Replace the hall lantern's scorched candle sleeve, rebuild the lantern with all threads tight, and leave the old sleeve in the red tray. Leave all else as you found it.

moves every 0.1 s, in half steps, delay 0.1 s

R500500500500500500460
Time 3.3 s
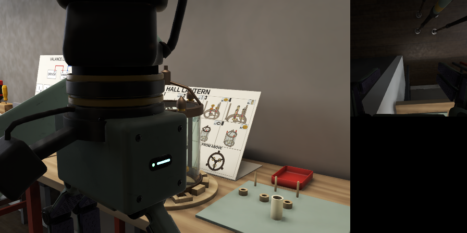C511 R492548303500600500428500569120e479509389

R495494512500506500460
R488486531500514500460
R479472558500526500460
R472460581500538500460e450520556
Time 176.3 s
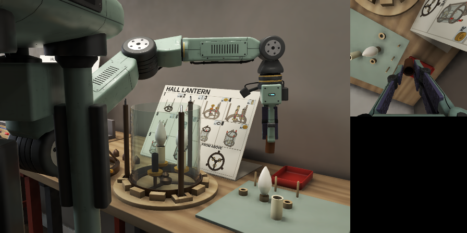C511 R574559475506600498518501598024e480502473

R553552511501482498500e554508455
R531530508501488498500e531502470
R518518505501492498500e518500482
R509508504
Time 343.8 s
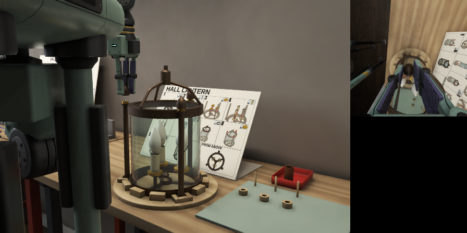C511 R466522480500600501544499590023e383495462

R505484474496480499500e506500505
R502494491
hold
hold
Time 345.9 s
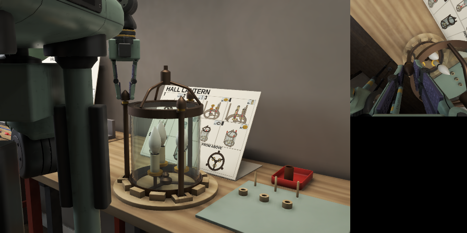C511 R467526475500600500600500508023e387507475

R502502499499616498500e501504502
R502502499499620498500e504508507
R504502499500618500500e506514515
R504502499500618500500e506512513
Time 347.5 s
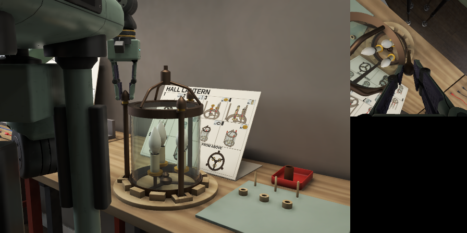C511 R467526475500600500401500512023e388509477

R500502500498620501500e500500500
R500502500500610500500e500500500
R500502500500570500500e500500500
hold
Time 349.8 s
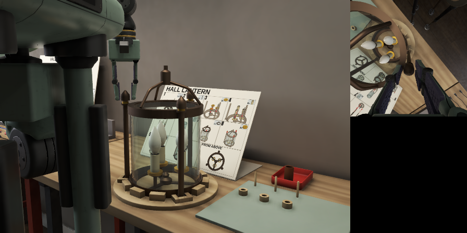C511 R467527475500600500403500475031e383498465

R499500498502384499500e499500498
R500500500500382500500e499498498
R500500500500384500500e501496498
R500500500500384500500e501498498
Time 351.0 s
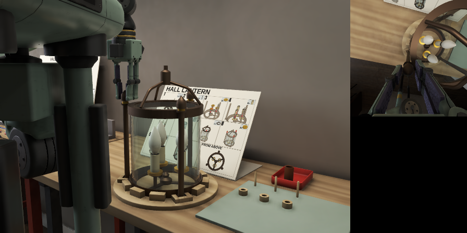C511 R467527475500600500593500463031e383497465

R500500500500382500500e501496498
R500500500500382500500e499496498
R500500500500384500500e501502504
R500500500500384500500e502500499
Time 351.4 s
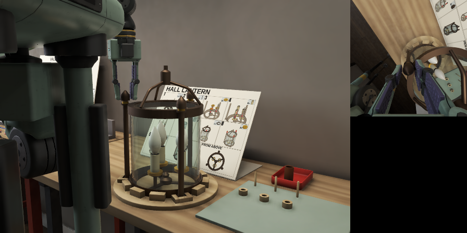C511 R467526475500600500590500544031e383497464

R500500500500382500500e499478475
R500500500500400500500e497474468
R499500498500444500500
hold
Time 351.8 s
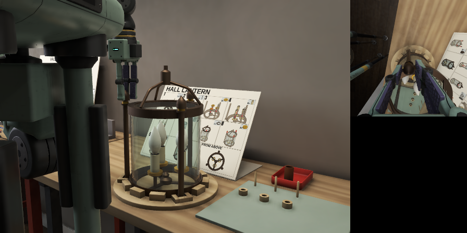C511 R467526475500600500535500594031e382494460

R501500502500498500500
R500500500
hold
R500500500500500500488
hold
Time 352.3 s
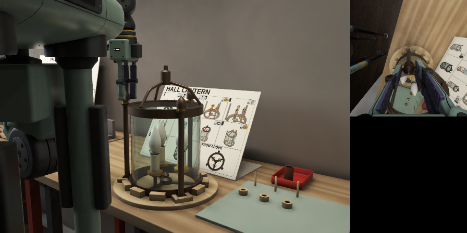C511 R467526475500600500533500595031e382493459

hold
hold
hold
hold
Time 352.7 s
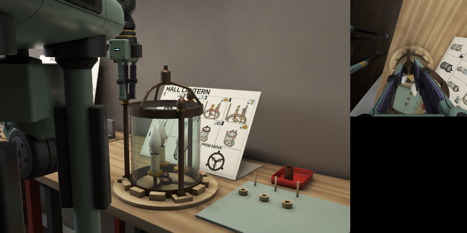C511 R467526475500600500532500595024e382493459

R500500500500518500494
R500500500500560500500e506538548
R500500500500598500500
R500500500500616500500
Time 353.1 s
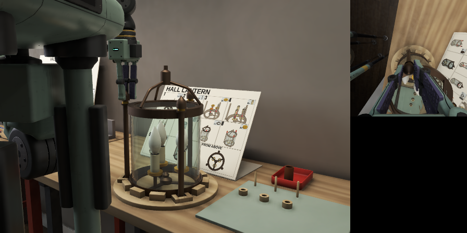C511 R467526475500600500548500588024e383496463

R501500502500616500500
R501500502500618500500e522546548
R502500501500618500500e510520520
R502500501499616498500e501504502
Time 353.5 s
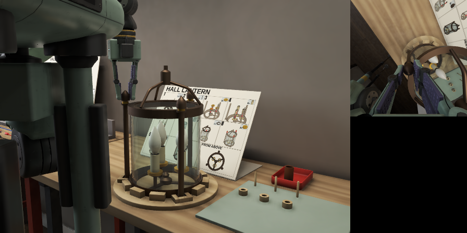C511 R467526475500600500597500523023e388508477

R502500501499618498500e499500498
R502500499500618500500e498500499
R502500499500616500500e500500500
R502500499500618500500e500500500
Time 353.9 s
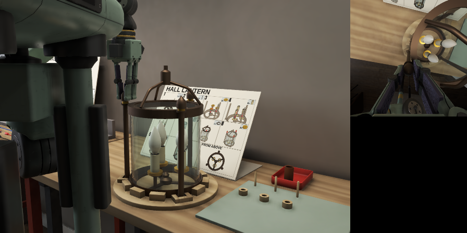C511 R467526475500600500582500443023e388509477

R502500499498618501500e499498498
R502500499498616501500e499498498
R502500499500616500500e500500500
R502500499499618498500e498502501
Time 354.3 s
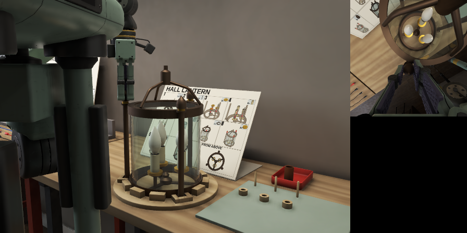C511 R467527475499600500513500401023e388509477

R502500499498618499500e498500499
R502500499498618501500e499498498
R502500499500616500500e500498500
R502500499500616500500e498500501
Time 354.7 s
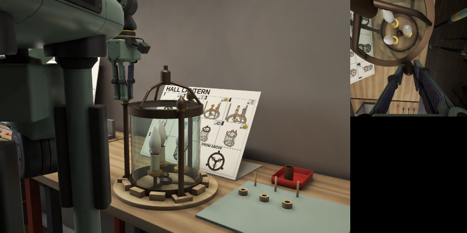C511 R467527475500600500434500425023e388509477

R502500499500616500500e500500500
R502500499500618500500e500500500
R500500500500618500500e500500500
R500500500500616500500e500500500
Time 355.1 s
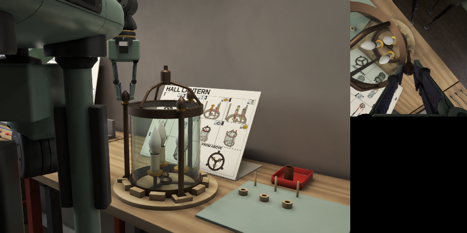C511 R467527475500600500400500498023e388509477

R500500500500616500500e500500500
R500500500500616500500e499498498
R502500499500600500500e499498498
R502500499500556500500
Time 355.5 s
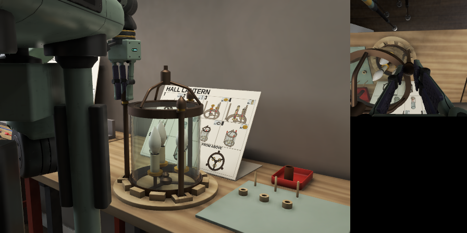C511 R467527475500600500432500573023e388509477

hold
R500500500500502500500
hold
R500500500500500500510
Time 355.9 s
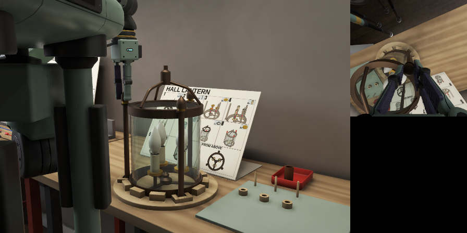C511 R467527475500600500452500588023e388509477

R502500499500500500508
hold
hold
R498500501500482500500
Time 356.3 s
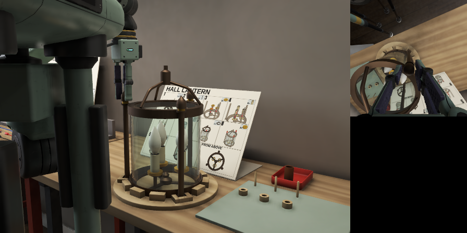C511 R467527475500600500452500588031e388510477

R498500501500440500500e479458458
R500500500500402500500
R500500500500386500500
R500500500500382500500e485458450
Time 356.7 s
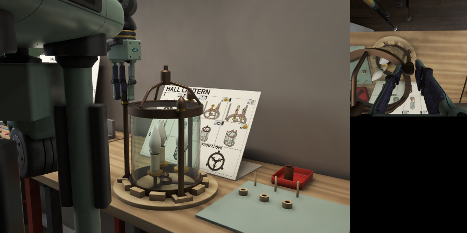C511 R467527475500600500417500556031e385503470

R500500500500382500500e497492488
R500500500500384500500e500508508
R501500502500382500500e499506504
R500500500500382500500e499500498
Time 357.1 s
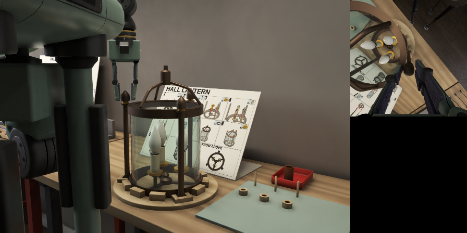C511 R467527475500600500403500475031e383498465

R499500498502384499500e498500499
R500500500502382499500e498498499
R500500500500382500500e499498496
R500500500500384500500e499498496
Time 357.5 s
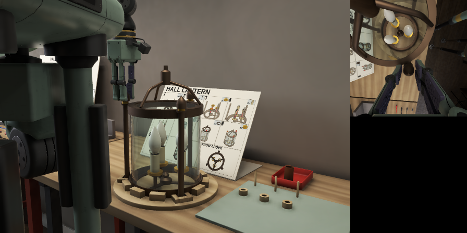C511 R467527475500600500454500411031e383498465

R500500500500384500500e499498498
R500500500500382500500e499498498
R500500500500384500500e499504504
R500500500500384500500e502506506
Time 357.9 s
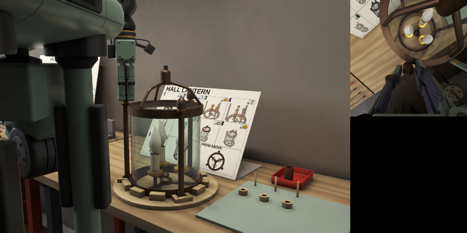C511 R467527475500600500535500406031e383497464

R500500500500382500500e501502502
R500500500500384500500e499500498
R500498500500382500500e499498498
R500500500500382500500e499498498
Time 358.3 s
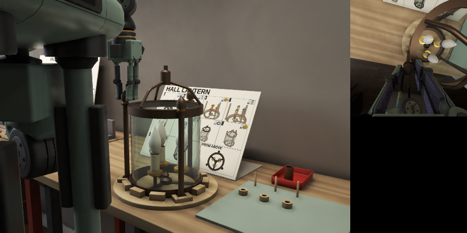C511 R467527475500600500593500463031e383498465

R500500500500382500500e499496498
R500500500500384500500e499498498
R500500500500382500500e501498498
R500500500501384502500e501496496
